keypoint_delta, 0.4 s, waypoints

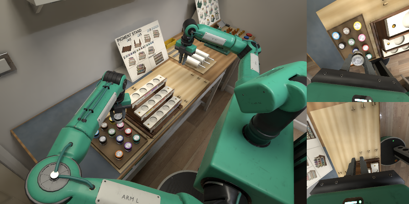R 220 612 891, -1 100 0, 76 0 -64, 14. L -107 650 488, 0 100 -1, 95 0 30, 37. Camera 832, 6 74 67, 100 -8 0

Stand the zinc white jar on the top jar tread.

R500500500500500500500500499 L547461606488501499508501503
